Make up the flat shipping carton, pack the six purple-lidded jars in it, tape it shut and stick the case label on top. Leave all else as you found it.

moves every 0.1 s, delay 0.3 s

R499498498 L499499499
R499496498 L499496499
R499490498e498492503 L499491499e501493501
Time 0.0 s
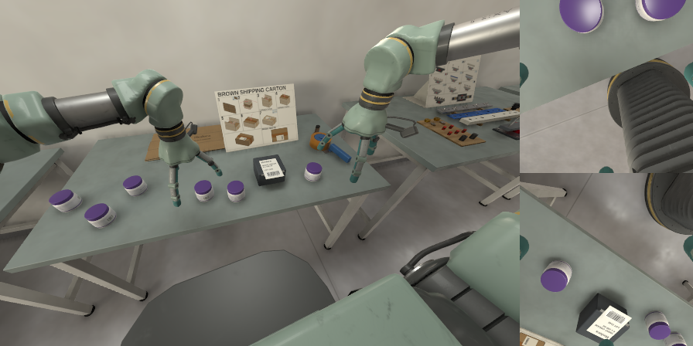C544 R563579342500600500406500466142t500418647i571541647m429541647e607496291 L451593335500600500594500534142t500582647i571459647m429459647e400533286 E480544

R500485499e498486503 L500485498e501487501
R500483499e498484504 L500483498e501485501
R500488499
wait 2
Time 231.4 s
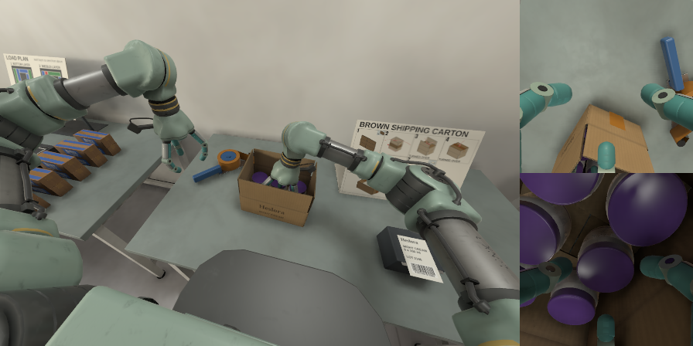C545 R518622342484599499473494404069t500457646i538521646m463521646e584570302 L447585345500600501433500574070t500543647i538479646m463479646e388540310 E514545

R489485480
R502493509m499504500
R512497536i500501500m498505500
R519499556500499500500m498506500
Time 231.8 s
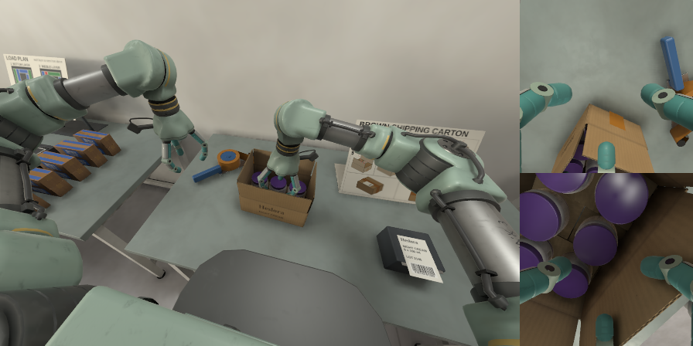C545 R515607336495600500473498404069t500457646i538521646m463518646e581554304 L447585345500600501433500574070t500543647i538479646m463479646e387540309 E514545

R522500566m498505501
R523500569m499501500
R523500566m500499500
R519500548
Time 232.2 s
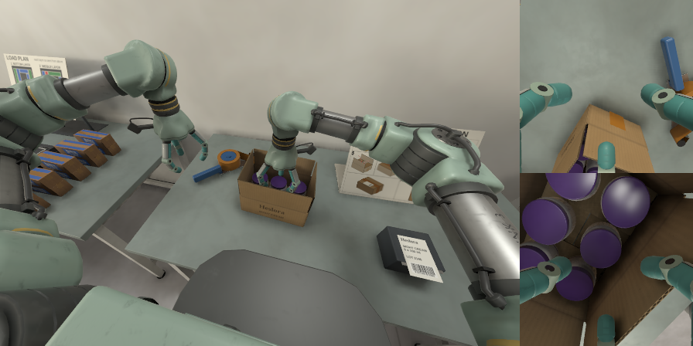C545 R517606343500600499473499404070t500457646i538521646m463522646e577552306 L447585345500600501433500574070t500543647i538479646m463479646e388540310 E514545

R513499526
R505490501
R499480485
R498479481t500495501
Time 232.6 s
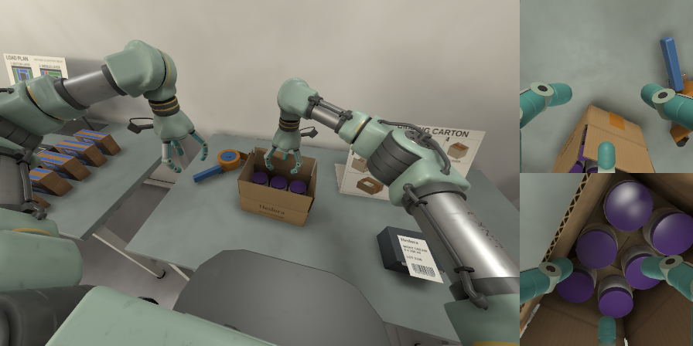C545 R523606363499600499473499404070t500458646i538521646m462523646e567554307 L447585345500600501433500574070t500543647i538479646m463479646e388540309 E514545

R498485485t500495501
Rt500496500
Rt500499500
Rt500501500
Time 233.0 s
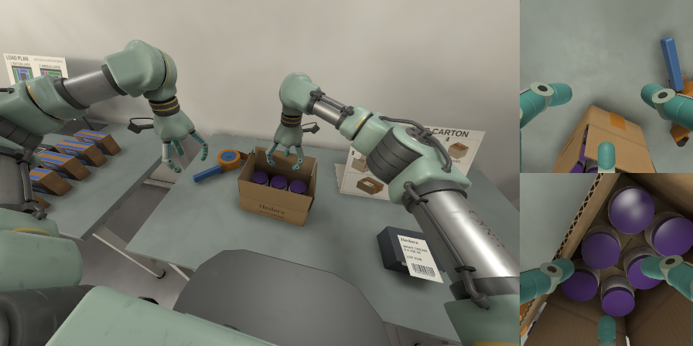C545 R524602362500600500473500404070t500458646i538521646m462523646e568552307 L447585345500600501433500574070t500543647i538479646m463479646e388540310 E514545

Rt500502500
R501497498 Lt500503500i503498500m497498500
R501487498 Lt500512500i510494500m490494500
R502476498500501501500t500504500i497499500m503498500 L502498500t500519500i517490500m483490500
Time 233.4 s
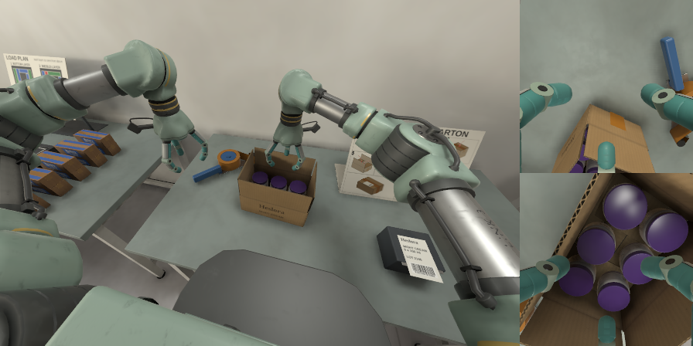C545 R523601360500600500473500404072t500455647i538521646m462523646e569551307 L447585345500600501433500574070t500543647i538479646m463479646e388540310 E514545

R511474493501504506500t500512500i490494500m510494500 L512499506501503498500t500516500m485491500
R523480486503509513500t500512500i490494500m510494500 L524499514502507496500
R535489480504514521500t500513500i490494500m510494500 L539499524505513493500
R541494477504517527500t500512500i490494500m510494500 L550499531508518490500
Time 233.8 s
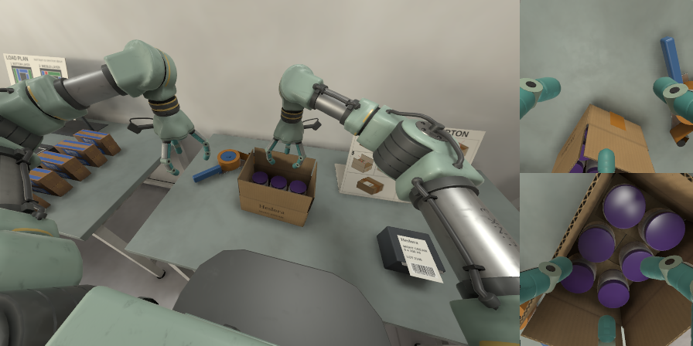C545 R523597360499600500473500404068t500459647i536521646m463522647e569549307 L447585345500600501433500574099t500558647i550471647m450471647e388540310 E514545

R543496476503519531500t500506500i491495500m509494500 L557499535512523487500
R541496476501520534500t500504500i496498500m504497500 L558499537514526486500
R540496476499520535500t500502499 L558500538517528485500
R540497476498519535500t500506498i495497498m505497498e562551449 L558500538518529485500
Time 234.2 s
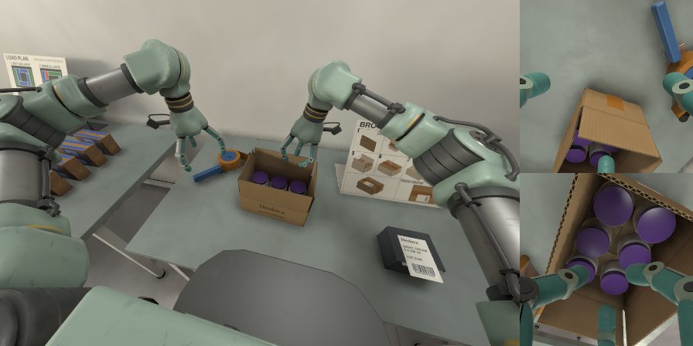C545 R532594356479598505460497408037t500475647i523513647m476514647e587551302 L458585353508600505443501582111t500564647i555469647m445468647e393542315 E514545

R540497476497517532500t500502499i498499499m502499499 L558500538519527486500
R540498477497514528500t500503499i495497498m505497498 L557500537519524488500
R530497482497510519500t500498501i501501501m499500501 L553500534516519491500
R518498489498505511500m499501501 L546499530513515493500
